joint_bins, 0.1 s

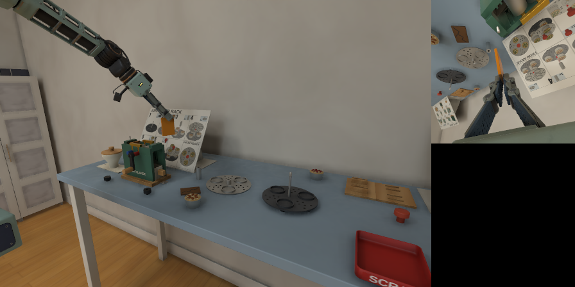R joints -6 10 -11 108 -33 31 53, 601 -124 270, 54 -35 -76, 54 84 0, 5. Torso joints 349. Base. Camera -81 -690 373, 86 45 -25, 46 -89 -2

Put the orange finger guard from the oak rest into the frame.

134 120 133 136 148 121 94 0 128 128 128 128
